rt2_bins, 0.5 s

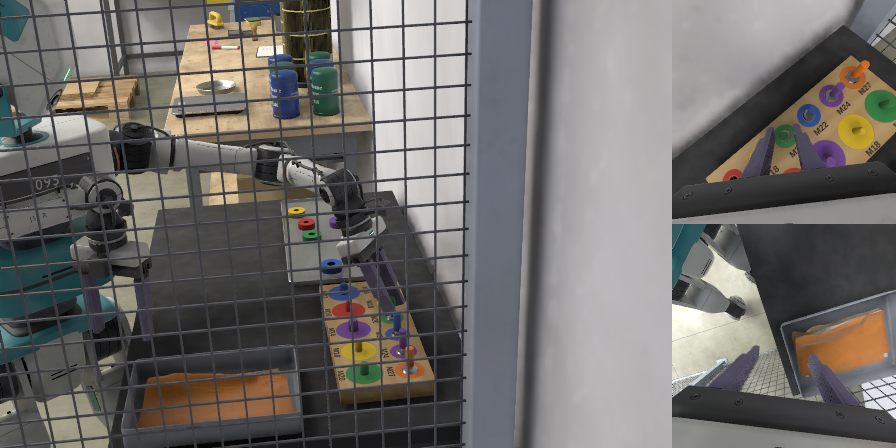R 420 -25 989, 0 0 -100, 88 47 0, 90. L 615 458 914, 40 15 -91, 36 -93 0, 34. Base. Camera 1691 -634 1756, -69 61 -40, 68 73 -5

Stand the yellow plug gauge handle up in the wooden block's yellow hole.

0 128 128 128 128 128 128 76 115 135 163 128 128 133 188 128 128 128
